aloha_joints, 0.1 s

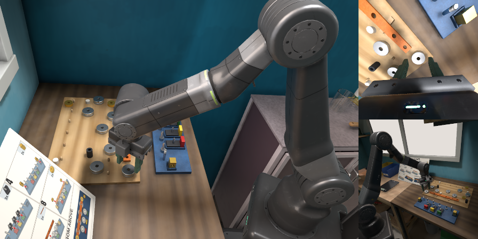R joints -21 41 85 0 54 -64, 558 119 905, 0 0 -100, -100 9 0, 51. Torso joints 443. Base. Camera 335 555 1509, 18 -75 -64, -92 -36 17
[-0.362, 0.716, 1.483, 0.000, 0.942, -1.115, 0.46, 0.443, 0.000, 0.000, 0.000]

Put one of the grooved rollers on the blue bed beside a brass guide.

[-0.363, 0.748, 1.498, 0.000, 0.896, -1.114, 0.46, 0.443, 0.000, 0.000, 0.000]
